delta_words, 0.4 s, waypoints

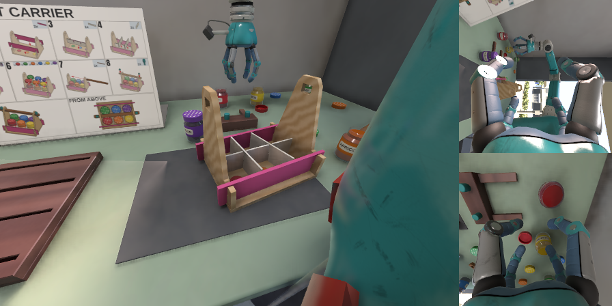R 32 100 513, 1 100 0, 54 0 84, 55, tips 0 -34 123, 34 0 123, 0 34 123, -34 0 123. L -219 -33 131, 52 0 85, -61 -70 37, 91, tips 0 52 123, 52 0 123, 0 -52 123, -52 0 123. Base. Head -49 38. Camera 183, 0 61 79, 100 0 0

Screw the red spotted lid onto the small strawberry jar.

R right 64 down 25 near 14 cw 1 open 1t500499500i501500500m500501500r499500500 L right 0 close 1i500500500m500500500r500500500 B500500500
